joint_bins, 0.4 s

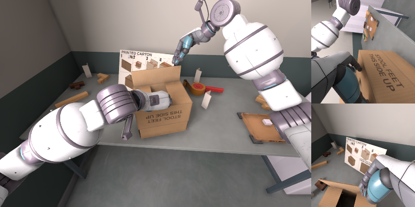R joints 86 39 -31 95 74 -91 52, 789 -175 1151, -23 56 -80, 96 3 -26, 0, tips 16 49 149, 26 57 152, 9 55 81. L joints 74 34 -56 134 30 -68 -21, 628 -57 1040, 77 0 -64, -6 100 -8, 69, tips 16 3 153, 22 -119 154, 9 -54 93. Torso joints 453. Base. Head -7 43. Camera 211 -9 1415, 73 -9 -68, -12 -99 0

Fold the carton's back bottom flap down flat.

129 127 127 127 127 128 128 0 125 105 136 125 150 138 128 129 125 128 129 128 128 129 129 128 143 131 127 128 128 128 128 128 128 128 128 128 128 128 128 128
